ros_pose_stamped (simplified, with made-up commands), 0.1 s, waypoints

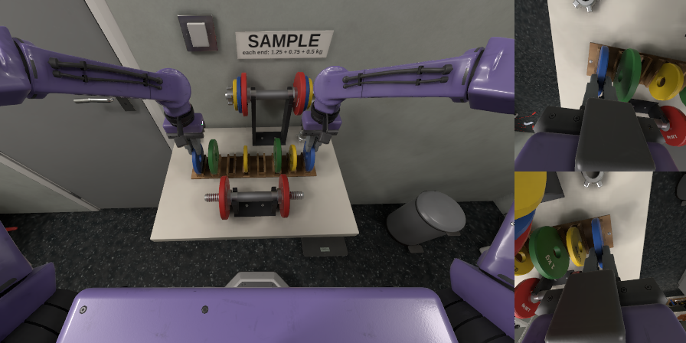R 523 -171 956, 0 0 -100, 3 -100 0, 12. L 512 193 957, 0 0 -100, 3 -100 0, 12. Base. Head 0 57. Camera 122 0 1439, 54 0 -84, 0 -100 0
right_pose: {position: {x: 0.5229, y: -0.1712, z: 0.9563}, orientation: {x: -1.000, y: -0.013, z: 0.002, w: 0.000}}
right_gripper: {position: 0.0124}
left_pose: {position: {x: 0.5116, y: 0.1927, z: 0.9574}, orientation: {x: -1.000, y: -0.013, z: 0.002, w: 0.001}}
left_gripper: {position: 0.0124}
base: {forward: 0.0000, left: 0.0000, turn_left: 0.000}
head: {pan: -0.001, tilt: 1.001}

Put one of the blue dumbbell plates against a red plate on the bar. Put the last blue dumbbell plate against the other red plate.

right_pose: {position: {x: 0.5124, y: -0.1710, z: 0.9749}, orientation: {x: -1.000, y: -0.012, z: -0.001, w: 0.000}}
right_gripper: {position: 0.0000}
left_pose: {position: {x: 0.5005, y: 0.1918, z: 0.9780}, orientation: {x: -1.000, y: -0.014, z: -0.001, w: 0.001}}
left_gripper: {position: 0.0000}
base: {forward: 0.0004, left: 0.0000, turn_left: 0.001}
